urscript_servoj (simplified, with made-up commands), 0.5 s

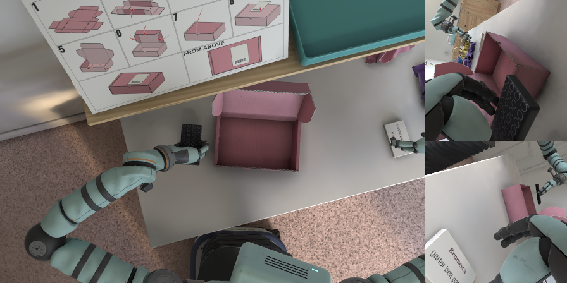R joints 53 82 -6 76 163 -118 -62, 567 -417 75, 34 17 -92, -28 96 7, 77, tips 12 -5 104, 18 84 106, 3 84 105. L joints 74 91 -33 126 123 -59 -27, 526 181 105, 44 -6 -90, 0 100 -7, 49, tips 12 -5 105, 18 -68 106, 3 -66 105. Torso joints 62. Base. Camera 438 121 1184, 9 0 -100, 3 -100 0
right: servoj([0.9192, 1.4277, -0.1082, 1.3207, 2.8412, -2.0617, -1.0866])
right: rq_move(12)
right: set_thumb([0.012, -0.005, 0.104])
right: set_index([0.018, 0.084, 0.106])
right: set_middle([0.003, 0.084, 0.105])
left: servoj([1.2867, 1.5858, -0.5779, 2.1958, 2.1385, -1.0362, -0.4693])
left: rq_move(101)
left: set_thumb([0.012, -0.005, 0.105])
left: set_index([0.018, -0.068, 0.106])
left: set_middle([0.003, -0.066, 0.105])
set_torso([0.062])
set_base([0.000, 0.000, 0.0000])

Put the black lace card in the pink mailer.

right: servoj([0.9175, 1.4287, -0.1066, 1.3219, 2.8417, -2.0610, -1.0870])
right: rq_move(13)
left: servoj([1.5926, 1.2210, -0.7916, 2.2286, 1.8029, -1.1958, 0.0406])
left: rq_move(148)
left: set_thumb([0.013, -0.023, 0.104])
left: set_index([0.017, -0.055, 0.104])
left: set_middle([0.004, -0.063, 0.105])
set_base([0.000, 0.000, 0.0003])
